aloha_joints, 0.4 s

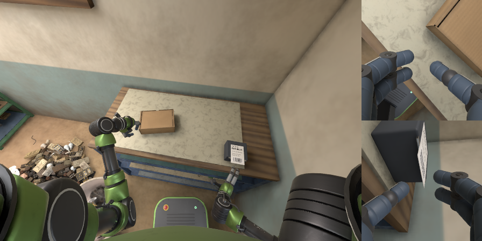R joints -54 -47 117 -45 -74 102, 294 -287 952, 83 -55 -13, 11 -7 99, 29, tips 0 -24 145, 12 22 146, -12 23 146. L joints 18 -3 122 41 -87 118, 502 272 1042, 26 0 -97, 62 -76 16, 19, tips 0 18 145, 12 -18 146, -12 -18 147. Torso joints 746. Base. Head 0 56. Camera 102 -1 1740, 56 0 -83, 0 -100 0
[0.316, -0.049, 2.131, 0.710, -1.519, 2.055, 0.15, 0.000, 0.018, 0.145, 0.012, -0.018, 0.146, -0.012, -0.018, 0.147, -0.948, -0.813, 2.038, -0.780, -1.295, 1.781, 0.23, 0.000, -0.024, 0.145, 0.012, 0.022, 0.146, -0.012, 0.023, 0.146, 0.746, 0.000, 0.000, 0.000, 0.000, 0.979]

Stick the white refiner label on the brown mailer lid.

[0.316, -0.049, 2.130, 0.710, -1.518, 2.055, 0.15, 0.000, 0.018, 0.145, 0.012, -0.018, 0.146, -0.012, -0.018, 0.146, -0.938, -0.808, 2.021, -0.773, -1.275, 1.783, 0.23, 0.000, -0.024, 0.145, 0.012, 0.022, 0.146, -0.012, 0.023, 0.146, 0.746, 0.001, 0.000, -0.001, 0.002, 0.978]
